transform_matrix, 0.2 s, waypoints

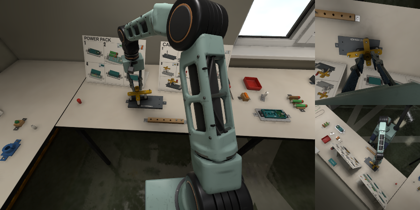R 564 211 926, 0 1 -100, -24 97 1, 26. Base. Camera -2 130 1427, 65 -4 -76, -6 -100 0
matrix: -0.970 -0.244 -0.004 0.564 -0.244 0.970 0.005 0.211 0.002 0.006 -1.000 0.926; gripper: 0.026
base: 0.000 0.000 0.000

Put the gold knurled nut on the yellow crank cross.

matrix: -0.977 0.214 -0.004 0.564 0.214 0.977 -0.002 0.211 0.003 -0.003 -1.000 0.927; gripper: 0.000
